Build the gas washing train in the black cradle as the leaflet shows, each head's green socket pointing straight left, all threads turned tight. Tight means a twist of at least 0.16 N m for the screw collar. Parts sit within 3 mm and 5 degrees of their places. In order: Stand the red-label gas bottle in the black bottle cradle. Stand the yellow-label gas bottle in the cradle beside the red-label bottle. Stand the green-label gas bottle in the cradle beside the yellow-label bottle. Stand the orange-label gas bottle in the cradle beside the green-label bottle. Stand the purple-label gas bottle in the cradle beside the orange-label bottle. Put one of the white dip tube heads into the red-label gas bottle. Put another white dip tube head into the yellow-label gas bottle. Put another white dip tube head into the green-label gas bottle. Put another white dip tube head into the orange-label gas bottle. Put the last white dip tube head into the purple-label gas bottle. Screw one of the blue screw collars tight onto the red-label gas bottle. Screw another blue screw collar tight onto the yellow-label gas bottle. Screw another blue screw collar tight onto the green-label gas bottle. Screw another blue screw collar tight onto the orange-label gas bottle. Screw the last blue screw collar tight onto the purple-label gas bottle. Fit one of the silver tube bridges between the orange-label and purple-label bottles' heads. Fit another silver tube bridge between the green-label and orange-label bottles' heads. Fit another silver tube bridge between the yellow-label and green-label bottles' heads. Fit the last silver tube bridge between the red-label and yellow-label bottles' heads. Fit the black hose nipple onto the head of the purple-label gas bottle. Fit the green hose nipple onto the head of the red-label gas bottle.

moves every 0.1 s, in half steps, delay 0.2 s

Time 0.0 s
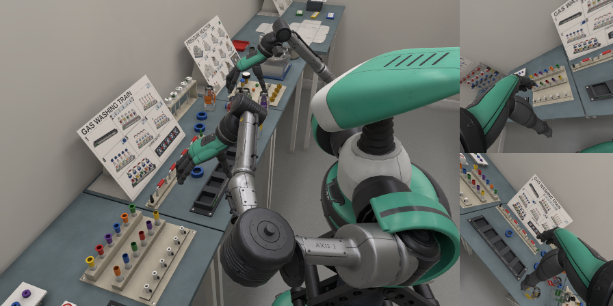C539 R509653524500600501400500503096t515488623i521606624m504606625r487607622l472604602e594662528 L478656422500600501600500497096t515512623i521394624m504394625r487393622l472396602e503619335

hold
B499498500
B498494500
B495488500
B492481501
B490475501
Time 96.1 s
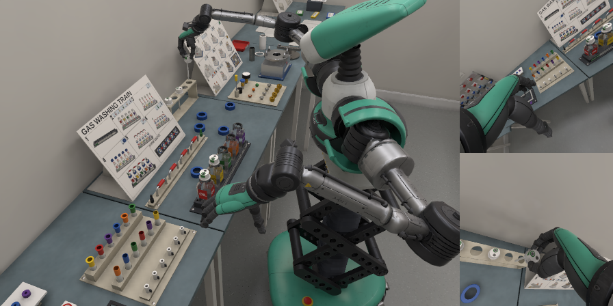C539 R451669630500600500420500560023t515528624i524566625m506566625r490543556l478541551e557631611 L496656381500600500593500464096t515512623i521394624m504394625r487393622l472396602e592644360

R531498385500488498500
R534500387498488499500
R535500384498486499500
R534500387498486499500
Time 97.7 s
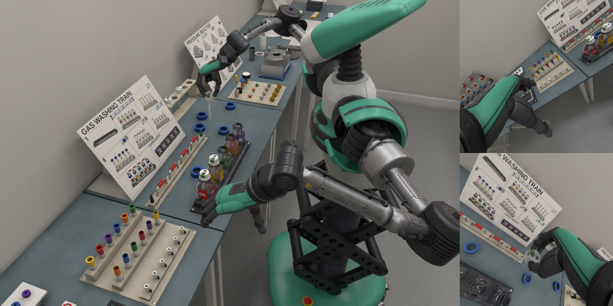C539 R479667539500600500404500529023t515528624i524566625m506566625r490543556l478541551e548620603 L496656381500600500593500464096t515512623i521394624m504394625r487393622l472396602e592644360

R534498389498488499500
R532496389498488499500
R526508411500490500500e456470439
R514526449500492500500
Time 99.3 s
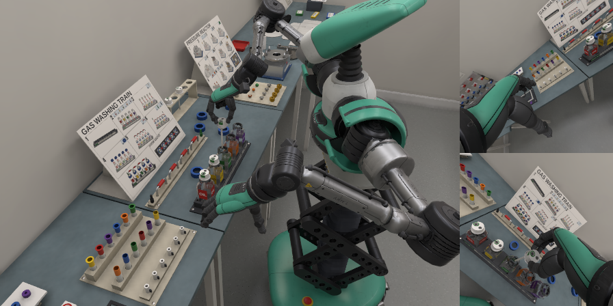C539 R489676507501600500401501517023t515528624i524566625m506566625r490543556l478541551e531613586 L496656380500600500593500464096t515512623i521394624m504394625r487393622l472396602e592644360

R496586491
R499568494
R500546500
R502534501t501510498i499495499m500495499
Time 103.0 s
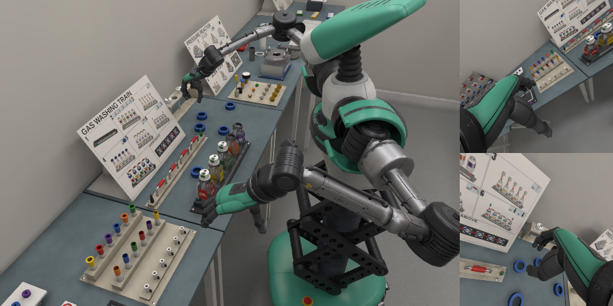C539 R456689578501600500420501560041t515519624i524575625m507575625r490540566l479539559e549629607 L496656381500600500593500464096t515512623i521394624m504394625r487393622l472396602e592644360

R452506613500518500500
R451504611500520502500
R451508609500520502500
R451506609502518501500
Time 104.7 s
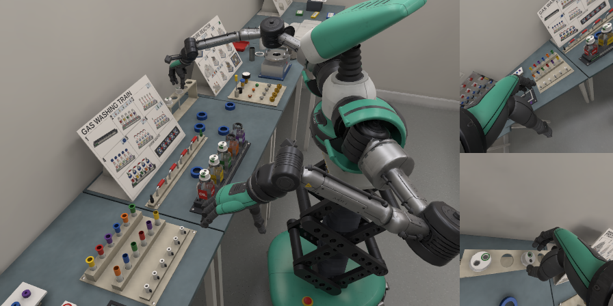C539 R438698619500600500437501577039t515520624i524574625m506574625r490540566l479539559e538633600 L496656380500600500593500464096t515512623i521394624m504394625r487393622l472396602e592644360

Rt500505499i500497500m500497500r500500499l500500499
R502504500t500497500i501500500m500500501r500500501l500500501
hold
Rt500502501i500496500m500495500
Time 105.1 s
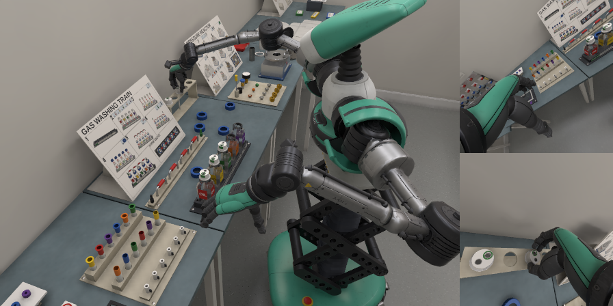C539 R438702619501600500437500577032t515525624i524572625m506572625r490540565l478539559e537634600 L496656381500600500593500464096t515512623i521394624m504394625r487393622l472396602e592644360

Rt500503500
Rt500504500i500495500m500494499
Rt500504500i500495500m500495500
Rt500499500i500495500m500499500
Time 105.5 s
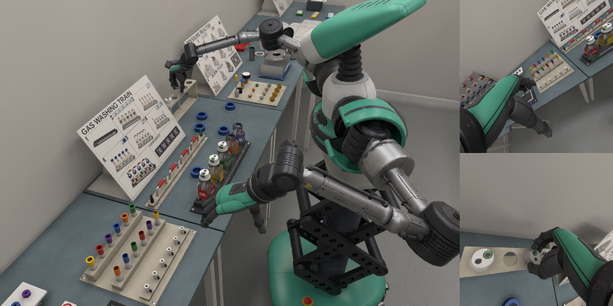C539 R438702619501600500437500577027t515525624i524568625m506568625r490540566l478539560e537634600 L496656381500600500593500464096t515512623i521394624m504394625r487393622l472396602e592644360

Ri500495500
Rt500504499i499499500m500497499
R500500500t501511498i499498499m500495498r500500498l501500498
Rt501513497i499497498m500494498r500500497
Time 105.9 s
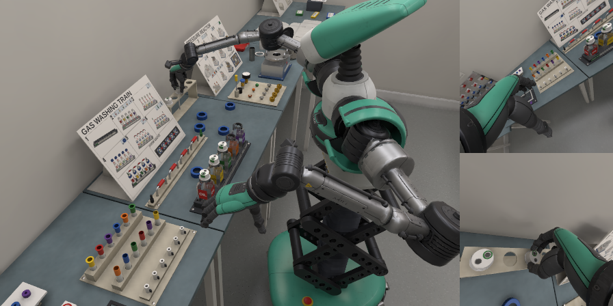C539 R438701619500600500437500577026t515524624i524564626m507567626r490540566l478539560e537634600 L496656381500600500593500464096t515512623i521394624m504394625r487393622l472396602e592644360

Rl501501497
Ri499495499r500500497l501501497
Rt500510498r500500497
Rm499494498l500500498
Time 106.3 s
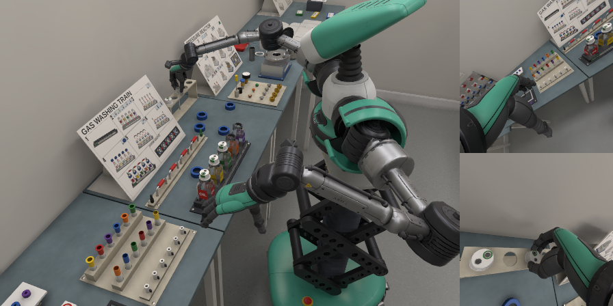C539 R438702619501600500437500577023t516527624i524565625m507566625r490540563l479539557e537634600 L496656381500600500593500464096t515512623i521394624m504394625r487393622l472396602e592644360

Rt500511498r500500497l500500498
Rl500500498
R500494500r500501497l500501498
R500470500t501512497m500493498l500501498
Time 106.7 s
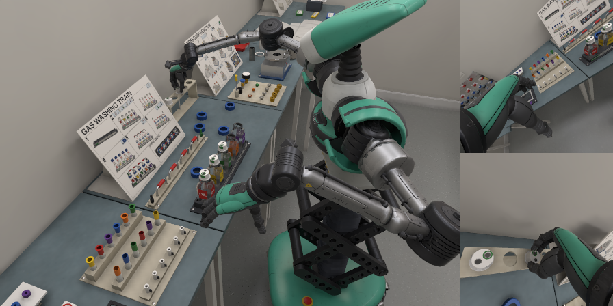C539 R438701619501600500437500577023t515527624i523565625m506566625r490540560l479540554e537634600 L496656381500600500593500464096t515512623i521394624m504394625r487393622l472396602e592644360

R500438500r500501498l500501498
R500406500i500494499r500501498e509466502
R502386500t500513496i500494498l500501499e510460498
R501376498500494500500t500514496i499493498m500492497r499501499e512460497
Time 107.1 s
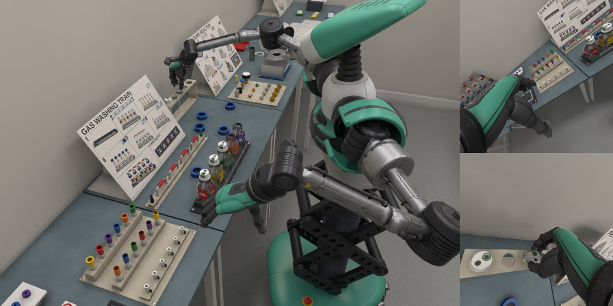C539 R438694619500600500437500577023t515527624i523565625m506566626r490541557l478541552e538631601 L496656381500600500593500464096t515512623i521394624m504394625r487393622l472396602e592644360

R504380493500486500500r499502499e515466501
R522408466500474500500i499494498
R541440434500462500500
R558472411500456498500
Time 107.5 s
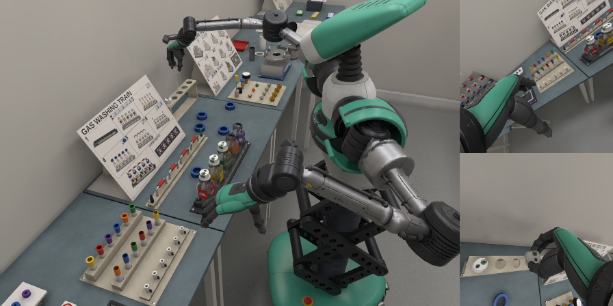C539 R438670618500600501432500573023t515527624i524565625m506566626r490543556l478542551e542624601 L496656380500600500593500464096t515512623i521394624m504394625r487393622l472396602e592644360

R562490400498454499500
R565502395498456499500
R564506393498456500500e554518526
R564506393500454500500e546512520
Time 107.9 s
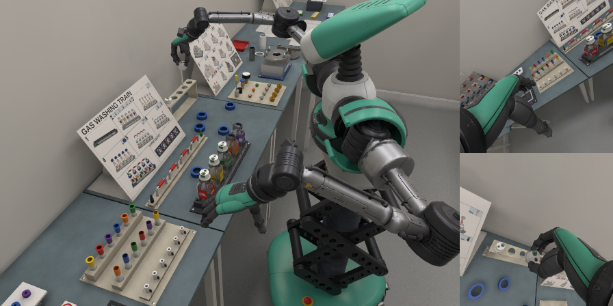C539 R449665600500600500413500550023t515527624i524564625m506566626r490543556l478542551e555627609 L496656381500600500593500464096t515512623i521394624m504394625r487393622l472396602e592644360

R566504393500454498500e537516516
R566502393500454498500e532516513
R567504395498456499500
R564504393498456499500
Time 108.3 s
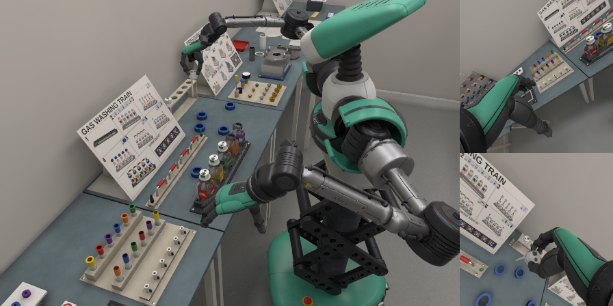C539 R462665579499600501402499521023t515527624i524564625m506566626r490543556l478542551e563630612 L496656381500600500593500464096t515512623i521394624m504394625r487393622l472396602e592644360

R564504393498454499500
R564504393498454499500
R564504393498454499500
R564504393500454498500
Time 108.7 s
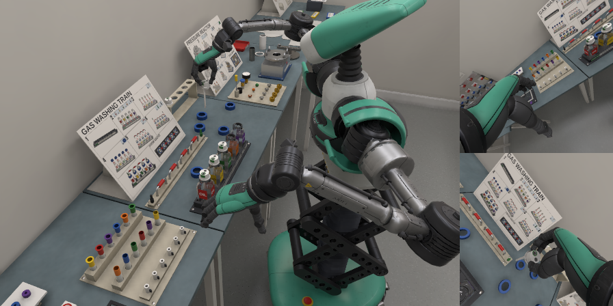C539 R475665558499600501400499490023t515527624i524564625m506566626r490543556l478542551e566632613 L496656381500600500593500464096t515512623i521394624m504394625r487393622l472396602e592644360

R564504393500454498500e486484493
R564502393498456499500e481478490
R562506400498458499500e479476489
R542520430498468499500t502514497
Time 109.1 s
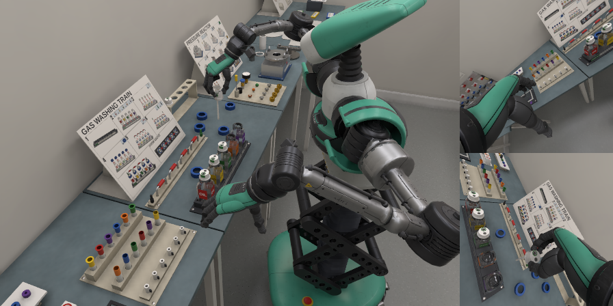C539 R488666538499600501408500460023t515527624i524564625m506566626r490543556l478542551e563629612 L496656381500600500593500464096t515512623i521394624m504394625r487393622l472396602e592644360

R522534464500480498500
R507530488
R501514498
hold
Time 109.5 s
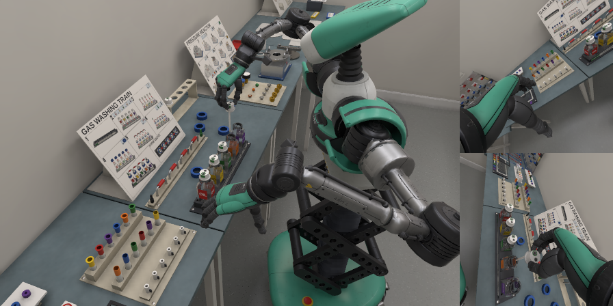C539 R496670525500600501418500443023t515527624i524564625m506566626r490543556l478542551e561628611 L496656380500600500593500464096t515512623i521394624m504394625r487393622l472396602e592644360

hold
hold
hold
R502522500502500500500
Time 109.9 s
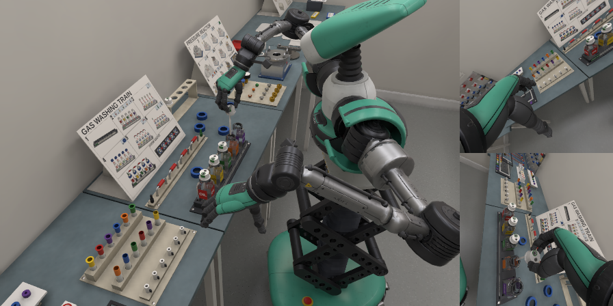C539 R496671525500600500418500443023t515527625i524564625m506566626r490543556l478542551e561628611 L496656380500600500593500464096t515512623i521394624m504394625r487393622l472396602e592644360

R501550498504498499500
R500578492
R495592487
R498586490500498500500e483512496
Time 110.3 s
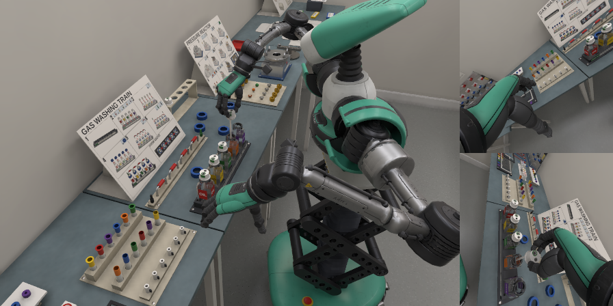C539 R496680525501600502418502443023t515527625i524564625m506566626r490543556l478542551e559630611 L496656381500600500593500464096t515512623i521394624m504394625r487393622l472396602e592644360

R499570496
R500548500
R500534500t501511497i499495499m500494498
R500518500500500502500t500504499i500498499m500498499
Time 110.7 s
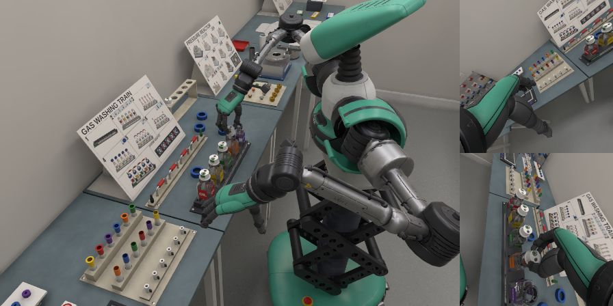C539 R496694523501600502419502442023t515527625i524564625m506566626r490543556l478542551e556632610 L496656380500600500593500464096t515512623i521394624m504394625r487393622l472396602e592644360

Rt500499500i500501500m500501500
Rt500499500i500502500m500502500
Rt500499500i500502500m500502500
R500500502t500498500i500503500m500503500
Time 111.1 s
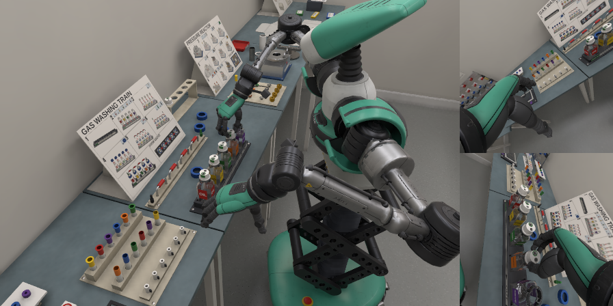C539 R496697523500600502419501442026t515525625i524566625m506567625r490543556l478542551e555633610 L496656380500600500593500464096t515512623i521394624m504394625r487393622l472396602e592644360

Rt500495500i500506500m500505500r500499501l500499501
Rt500494500i500507500m500506500r500499502l500500503
Rr500498506l500499504
Rt500498500r500499504l501497504
